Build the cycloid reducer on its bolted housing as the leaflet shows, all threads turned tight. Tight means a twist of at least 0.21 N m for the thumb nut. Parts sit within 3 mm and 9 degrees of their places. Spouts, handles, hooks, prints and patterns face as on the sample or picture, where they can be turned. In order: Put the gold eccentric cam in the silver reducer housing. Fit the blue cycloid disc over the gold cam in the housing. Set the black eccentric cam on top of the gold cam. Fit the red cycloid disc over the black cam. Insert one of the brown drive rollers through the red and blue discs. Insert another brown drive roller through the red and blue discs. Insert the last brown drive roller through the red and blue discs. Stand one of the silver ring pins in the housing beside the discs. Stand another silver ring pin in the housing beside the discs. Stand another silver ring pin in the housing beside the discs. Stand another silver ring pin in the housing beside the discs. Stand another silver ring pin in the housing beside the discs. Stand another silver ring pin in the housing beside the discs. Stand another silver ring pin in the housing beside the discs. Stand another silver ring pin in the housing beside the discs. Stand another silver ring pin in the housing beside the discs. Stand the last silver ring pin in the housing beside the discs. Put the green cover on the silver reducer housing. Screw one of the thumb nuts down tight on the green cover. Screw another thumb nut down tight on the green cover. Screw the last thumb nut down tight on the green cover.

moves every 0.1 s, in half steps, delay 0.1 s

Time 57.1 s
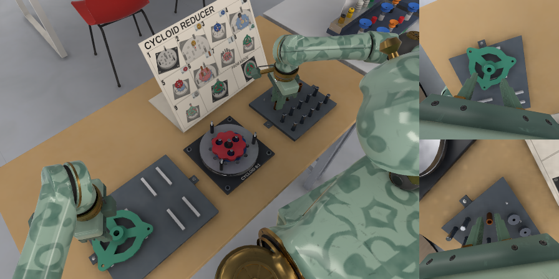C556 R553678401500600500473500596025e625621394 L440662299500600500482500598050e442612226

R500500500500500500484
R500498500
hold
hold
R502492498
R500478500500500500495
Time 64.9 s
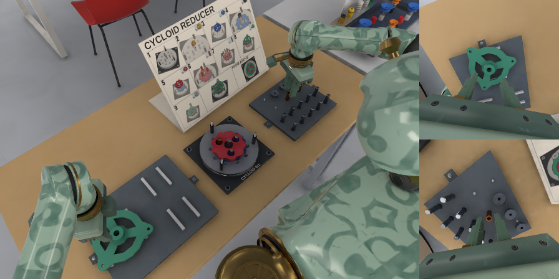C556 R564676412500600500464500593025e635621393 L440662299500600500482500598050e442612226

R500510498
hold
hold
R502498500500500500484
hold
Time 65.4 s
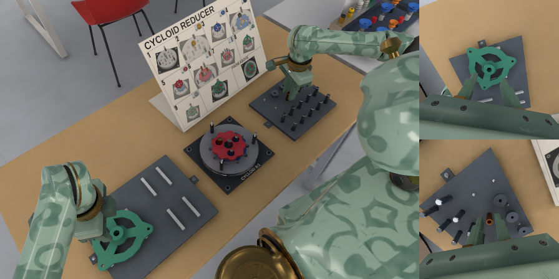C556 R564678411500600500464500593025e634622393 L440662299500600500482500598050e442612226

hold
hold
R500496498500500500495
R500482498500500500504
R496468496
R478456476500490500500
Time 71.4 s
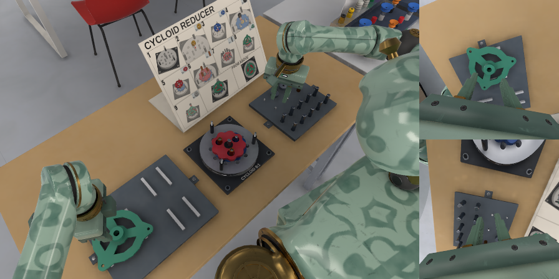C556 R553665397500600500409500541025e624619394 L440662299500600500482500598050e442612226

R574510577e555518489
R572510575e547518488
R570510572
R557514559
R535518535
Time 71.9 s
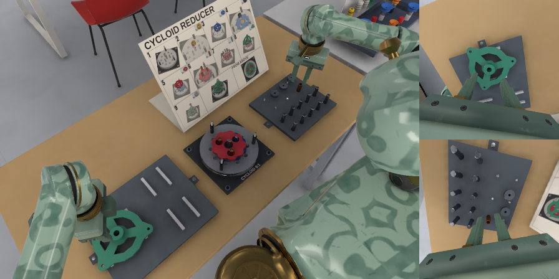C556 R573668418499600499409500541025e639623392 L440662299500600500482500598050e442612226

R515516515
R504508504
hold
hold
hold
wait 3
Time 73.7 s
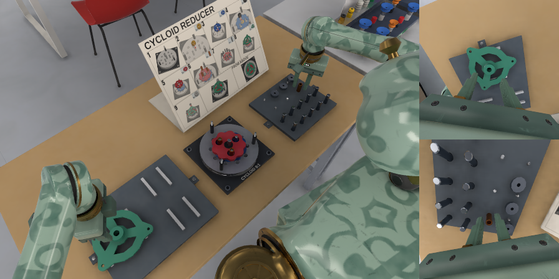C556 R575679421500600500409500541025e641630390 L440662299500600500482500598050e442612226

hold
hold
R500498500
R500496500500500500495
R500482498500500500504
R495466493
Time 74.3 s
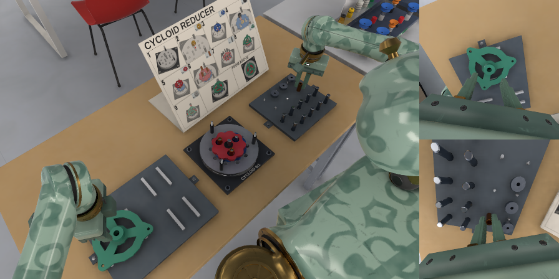C556 R575678421500600500409500541013e641629390 L440662299500600500482500598050e442612226

R472456473500502500500
R448456451
R431464436500502500500
R422474429500504500500
R420478427
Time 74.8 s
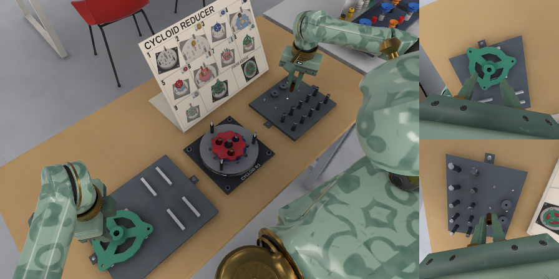C556 R563668410500600501410500543013e635623392 L440662299500600500482500598050e442612226

R422478425500502500500
R422476425
R420476425498504502500
R420478427498504502500
R422478427e416482493
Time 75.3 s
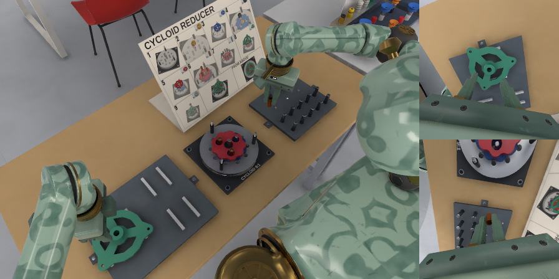C556 R542662389500600500411500546013e616617395 L440662299500600500482500598050e442612226

R422478425500502500500e415482486
R422482427500504502500
R426498431500504502500
R437516440
R463530465
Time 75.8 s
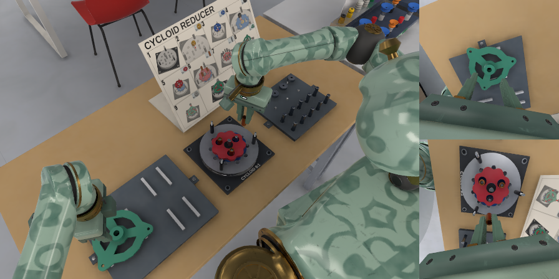C556 R521659369501600500412500548013e592612390 L440662298500600500482500598050e442612226

R489534489
R500522498
hold
hold
hold
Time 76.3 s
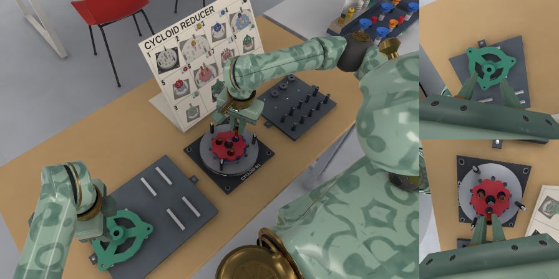C556 R518664366500600500412500548013e587615388 L440662299500600500482500598050e442612226

hold
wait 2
R502504500
R502510500498500500500
R500512500
R500512500
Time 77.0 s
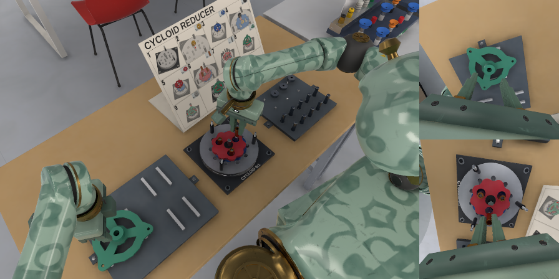C556 R518666366500600500412500548013e587616388 L440662298500600500482500598050e442612226

R500516498
R502520498
R502524500
R502526500
R502520500
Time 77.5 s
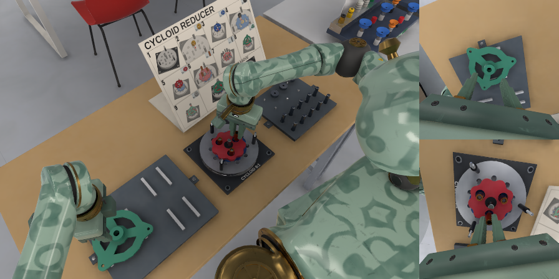C556 R518671366500600499412500548013e587620387 L440662299500600500482500598050e442612226

R502512500
R502506500
hold
hold
R502500500500500500510
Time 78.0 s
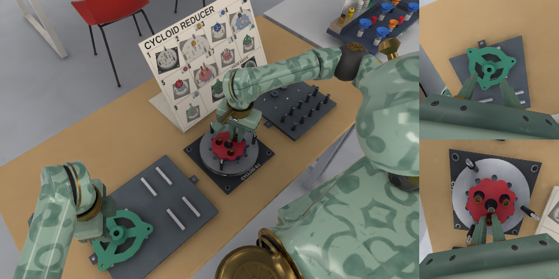C556 R518674366500600499412500548013e587623387 L440662298500600500482500598050e442612226

R502500500500500500508
hold
hold
R500494500
R500480500
R504464500
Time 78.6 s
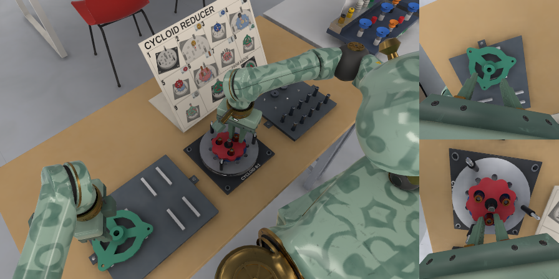C556 R518674366500600499412500548021e588622387 L440662299500600500482500598050e442612226

R525450512500502500503e523472512
R550444526
R575464541
R590488550
R596504555500500498500
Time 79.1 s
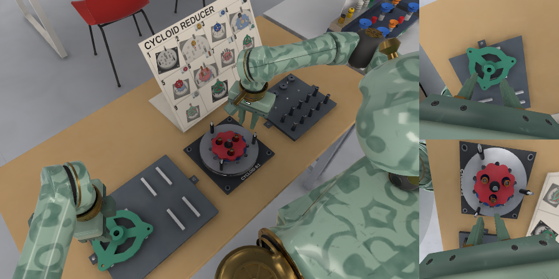C556 R528663371499600499413500549024e598615392 L440662298500600500482500598050e442612226

R598512553502500498500
R594520550
R586528546e589530496
R559532531
R531528517500502498500
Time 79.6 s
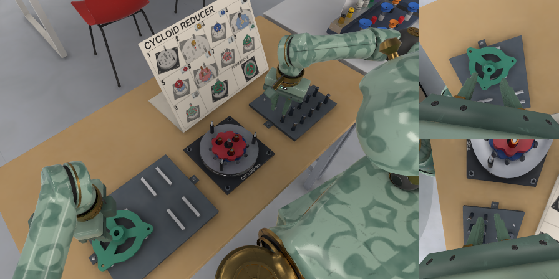C556 R552667386499600500413499549024e624619394 L440662299500600500482500598050e442612226

R511516507
hold
R500500498
R500500498
hold
hold
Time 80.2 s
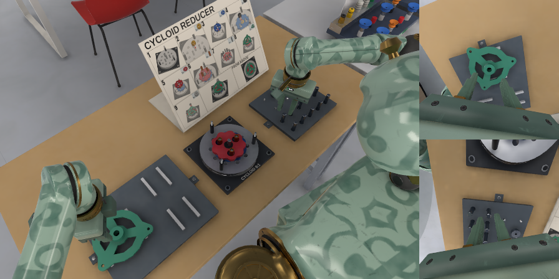C556 R556671388500600500413500549024e628622394 L440662299500600500482500598050e442612226

hold
R502508500
R502518500
R502522498
R502522498
R502520498
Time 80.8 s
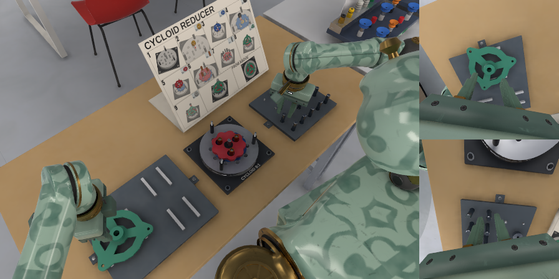C556 R557675388500600500413500549024e629625393 L440662299500600500482500598050e442612226

R500516500
R500510500
hold
hold
R500498500500498500484
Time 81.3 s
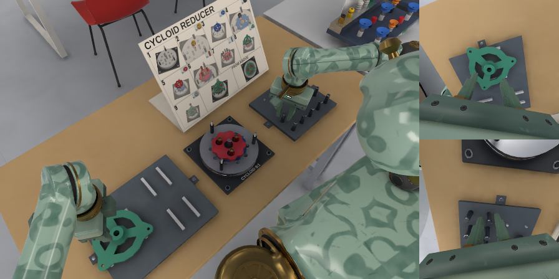C556 R557678388500600500413500549024e629627393 L440662299500600500482500598050e442612226

hold
hold
hold
R502496498500500500497
R500482498500500500497
R496466498500500500497
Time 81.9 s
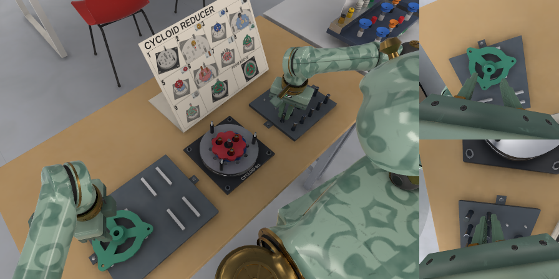C556 R557677388500600500413500549011e629627393 L440662299500600500482500598050e442612226

R479446488500500500497
R456434478500500500497
R429448468500500500497
R411468458500500500497
R406476456500500502497
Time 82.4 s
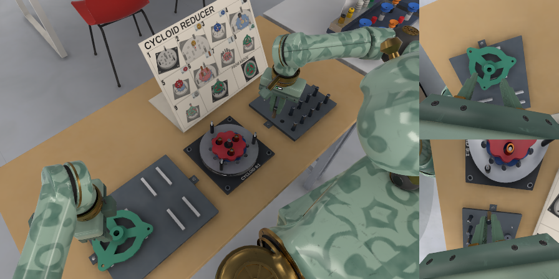C556 R545664382500600500413500549011e618617395 L440662298500600500482500598050e442612226

R406478456500500502497e401486485
R406480454500500500497e400488477
R404482453500500502497
R404486453500500502497
R404492455500500502497
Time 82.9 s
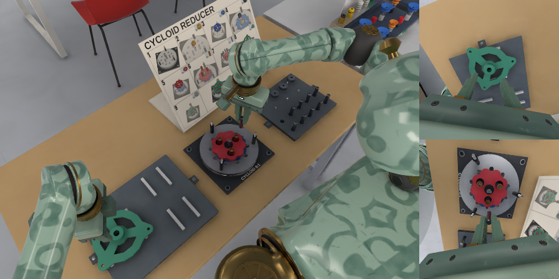C556 R518659369501600500413501549011e591612389 L440662299500600500482500598050e442612226

R407504458500500502497
R419516461502500502497
R450528476502498502497
R481532490500498502497
R496522500500500502497
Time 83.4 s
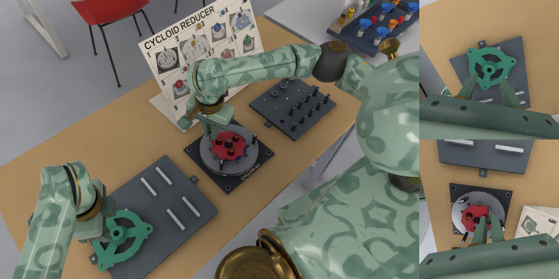C556 R499662360501600500412501548011e569613376 L440662298500600500482500598050e442612226

R500508500500500502497
R500500500500500502497
R502498500500500500497
R502498500500500500497
R500498500500500500497
R500500500500500500497
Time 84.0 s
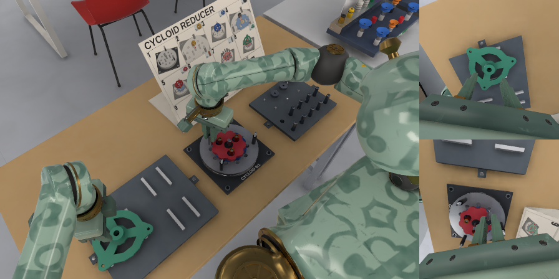C556 R499664360500600500412500548011e569615376 L440662299500600500482500598050e442612226

R502500498500500500497
R502498498500500500497
R502498500500500500497
R500498500500500500497
R500500500500500500497
R500502500500500500497
R502508500500500500497
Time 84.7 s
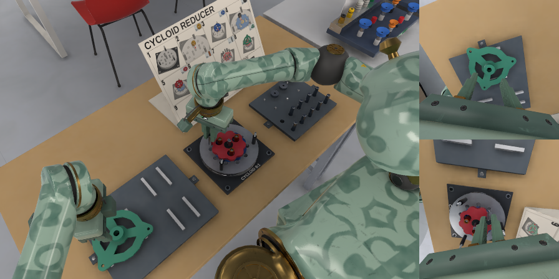C556 R499664360500600500412500548011e569615376 L440662299500600500482500598050e442612226

R502514500500500500497
R500516498500500500497
R500520498500500500497
R500528500500500500497
R502530500500500500497
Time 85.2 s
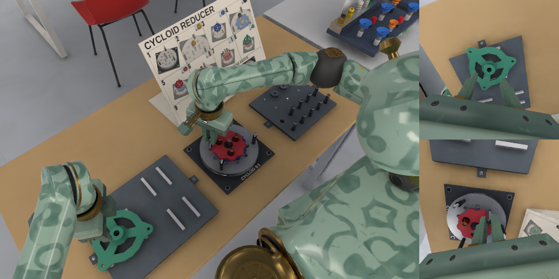C556 R499668360500600500412501548011e569618376 L440662299500600500482500598050e442612226

R502522500502500500497
R500512498500500502497
hold
R502500500500500500500
hold
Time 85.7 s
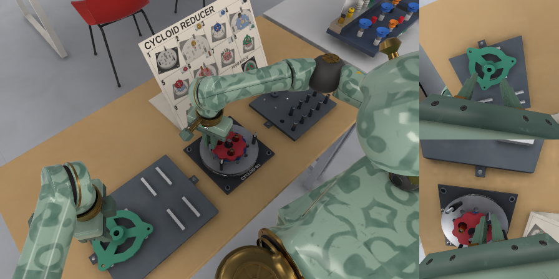C556 R499674360500600499412500548011e570621376 L440662299500600500482500598050e442612226

hold
R500498500500500500510
R500498500500500500507
hold
hold
R502490498
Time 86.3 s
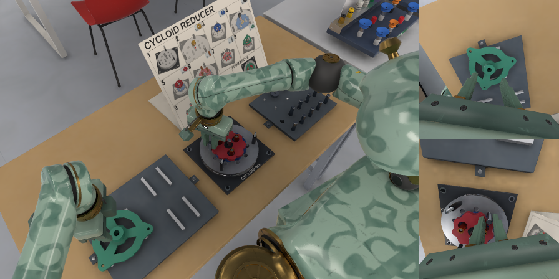C556 R499674360500600500412500548018e569621376 L440662299500600500482500598050e442612226

R502474498
R516458503500500500505
R543446512
R570454520500498500500e560476543
R592476526
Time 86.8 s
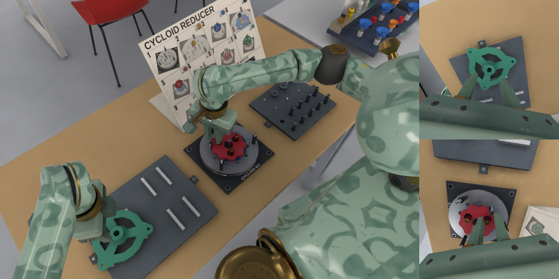C556 R503665361500600500412500548023e573616379 L440662298500600500482500598050e442612226

R604494529500496498500
R606500529500496498500
R606500529500496498500
R606500529
R606504529498496498500e609512520
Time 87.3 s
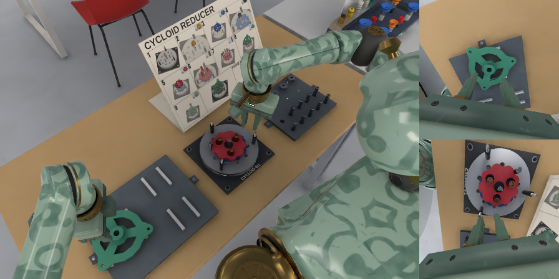C556 R530662369499600501411499545023e599614392 L440662299500600500482500598050e442612226

R606510527e608520509
R604518527500496498500
R600524527500496498500
R580528521
R547530514500498498500
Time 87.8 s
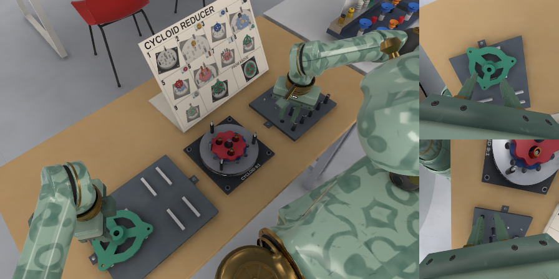C556 R558666378499600500409499542023e628619394 L440662299500600500482500598050e442612226

R520524506
R506512501
hold
hold
hold
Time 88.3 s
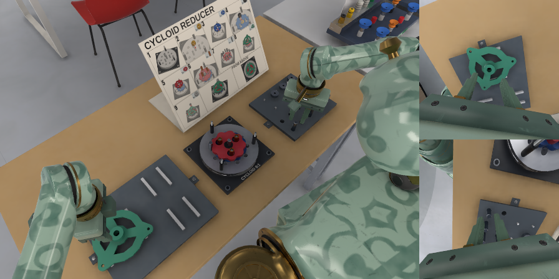C556 R564671380500600500409500541023e635622393 L440662299500600500482500598050e442612226

hold
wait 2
R502508500
R502518500
R502522500
R502522500
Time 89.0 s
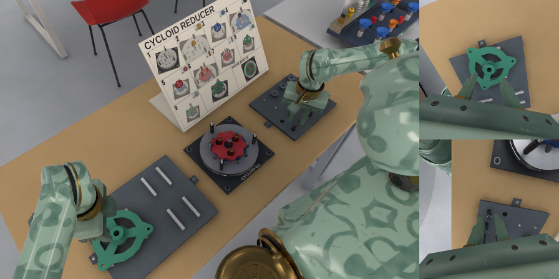C556 R564673380500600500409500541023e635623392 L440662299500600500482500598050e442612226

R500520500
R500516500
R500510498
hold
hold
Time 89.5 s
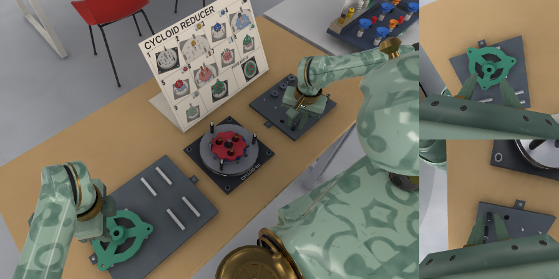C556 R564678380500600500409500541023e636627392 L440662299500600500482500598050e442612226

R500498500500500500485
hold
hold
hold
R500496500500500502497
R500484500500500502497
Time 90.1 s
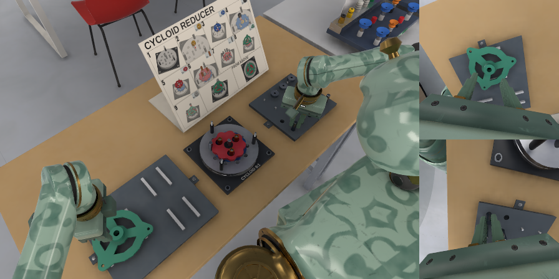C556 R564678380500600500409500541011e636627392 L440662299500600500482500598050e442612226

R498470498500500500500
R479452490
R456440480500500500497
R436440472500500500497
R425446467500500500497
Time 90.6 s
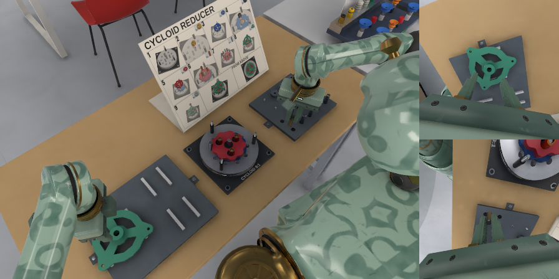C556 R557666377500600500409499541011e630620394 L440662299500600500482500598050e442612226

R421452465500500500497e407464502
R419456465500500500497e408468496
R415466462500500500497e411472490
R413478460500500502497e407482482
R411492460500500502497
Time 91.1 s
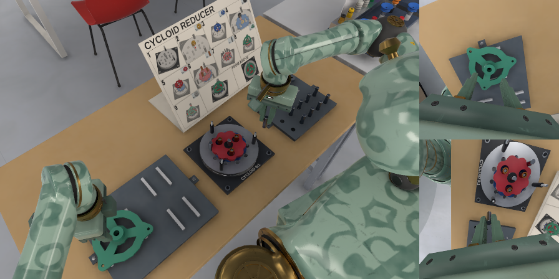C556 R535655367501600500409500541011e604609393 L440662299500600500482500598050e442612226

R409502460500498502497
R409510462500498502497
R411516462500500502497
R417524465500500502497
R428530470500500502497
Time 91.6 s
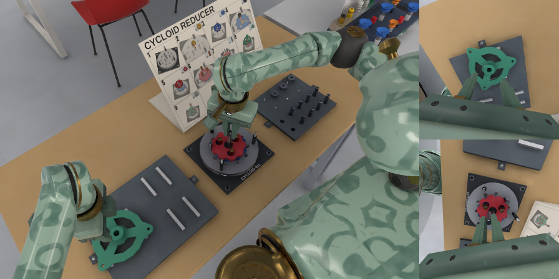C556 R510657355501600500409501541011e579609383 L440662299500600500482500598050e442612226

R455534482500500502497
R485532493502500502497
R498520500502500502497
R502506500500500502497
R502500500500500502497
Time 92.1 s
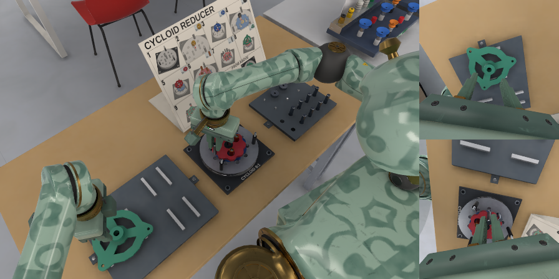C556 R502664352500600500409500541011e570614377 L440662299500600500482500598050e442612226

R500498500500500500497
R500498500500500500497
R502500500500500500497
R502500500500500500497
R502498500500500500497
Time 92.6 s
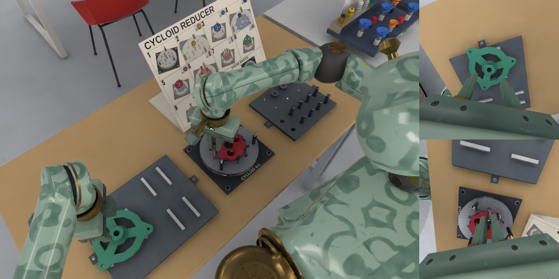C556 R502664352500600500409500541011e570614377 L440662298500600500482500598050e442612226

R500498500500500500497
R500498500500500500497
R500500498500500500497
R500504498500500500497
R502510498498498500497
R502512500498498498497
R500512500500500500497
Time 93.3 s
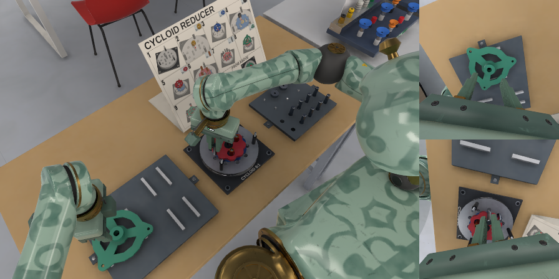C556 R502665352500600499408500540011e570615377 L440662298500600500482500598050e442612226

R500516498502500500497e500518498
R502520500500500500497
R500524500500500500497
R500526500500500500497
R502518498500500500497
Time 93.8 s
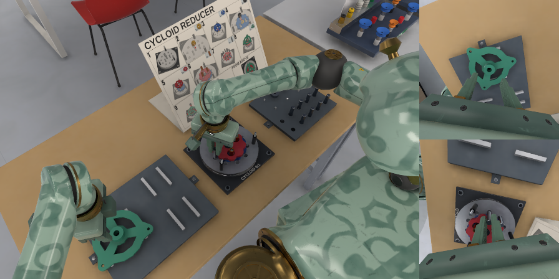C556 R502671352501600499408501540011e570620377 L440662299500600500482500598050e442612226

R502512500
hold
R500502500500500500497
R500498498500500500497
hold
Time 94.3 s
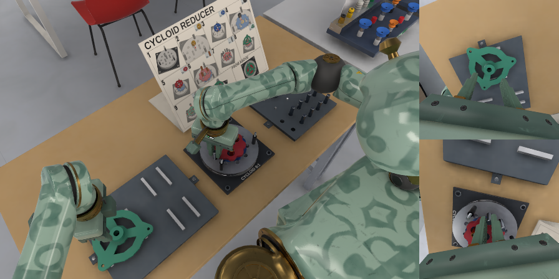C556 R502674352501600499408501540011e570622376 L440662299500600500482500598050e442612226

R500500500500500500507
R502500500
hold
hold
R500496500
R500484500
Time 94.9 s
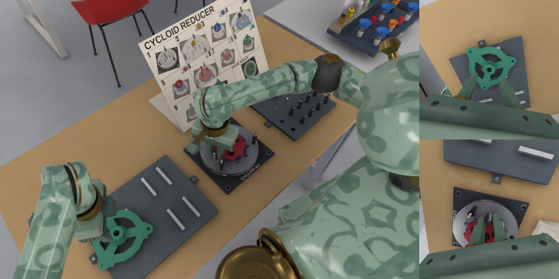C556 R502674352501600499408501540018e570622376 L440662299500600500482500598050e442612226

R504468502500500500505
R523452514500502500500
R544444528
R567462542500502500500
R582486553500504500500
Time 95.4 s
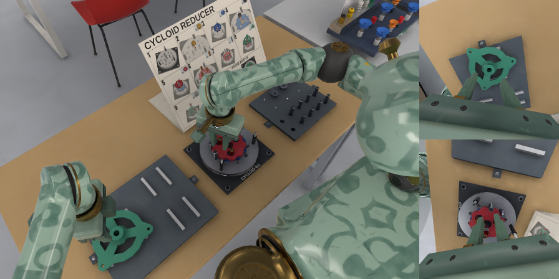C556 R507664355500600500409501541023e575615380 L440662298500600500482500598050e442612226

R587498558500504500500
R589500556500504500500e593508538
R589500556500504498500e594510530
R589502558500504498500
R587504558
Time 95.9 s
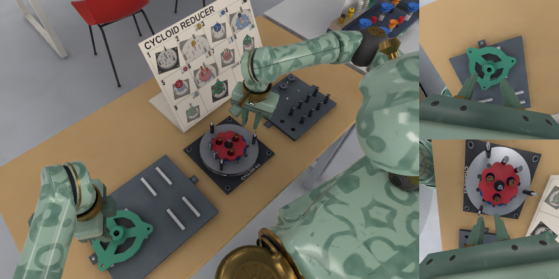C556 R530663371500600500410500544023e599615392 L440662299500600500482500598050e442612226

R587510556500504498500
R587514556500504498500
R587516556500504500500
R586518554500504500500
R576518549500504498500
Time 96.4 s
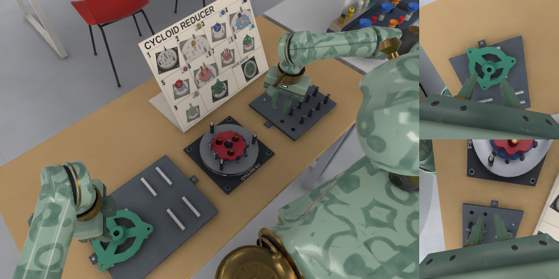C556 R553665387499600500412499547023e625618394 L440662299500600500482500598050e442612226

R551522533
R525524516e523522492
R510516505e506518497
hold
hold
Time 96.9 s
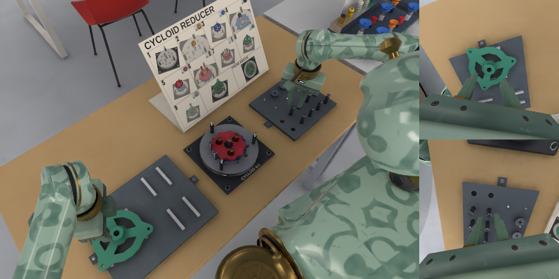C556 R565671395500600500413500549023e637623392 L440662299500600500482500598050e442612226

R500498500
hold
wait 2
R500508498
R498516498
R498522498
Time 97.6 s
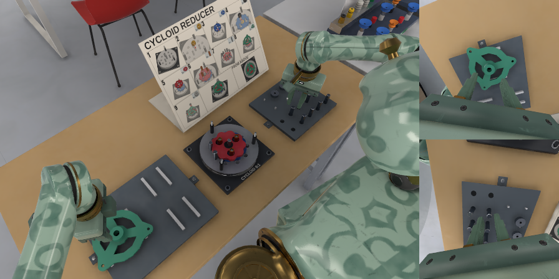C556 R565672395500600500413500549023e637623392 L440662299500600500482500598050e442612226

R500522500
R502520500
R500516498
R500508498
R500502500
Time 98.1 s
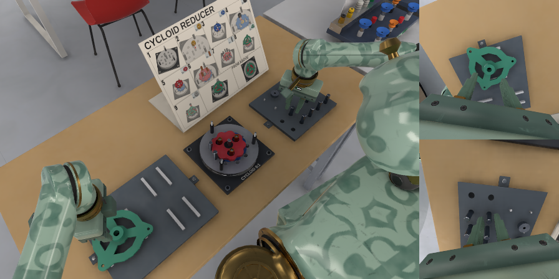C556 R565678395500600500413500549023e637627392 L440662299500600500482500598050e442612226

hold
R500500500500500500485
hold
hold
R502498498
R502496498
